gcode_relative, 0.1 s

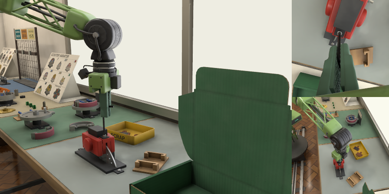R 1038 -94 146, -2 1 -100, 14 99 0, 4. Base. Camera 1286 -922 395, -15 97 -21, 99 15 -2

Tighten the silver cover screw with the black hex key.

G91 G1 X-0.7 Y-1.0 Z0.0 A-0.1 B-0.1 C-8.9 S0.0
